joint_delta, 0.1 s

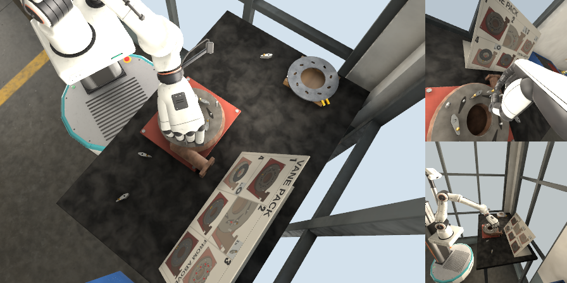R joints -24 12 108 -56 41 61, 656 175 82, 6 -2 -100, 96 -27 6, 0, tips 24 50 154, 26 80 156, 9 63 94, -14 59 84, -31 58 76. Torso joints 437. Base. Camera 940 62 881, -27 17 -95, 54 84 0

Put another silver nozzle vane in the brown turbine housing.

R506498509506479506500t500502499i500497499m500500500r500500500l501500500
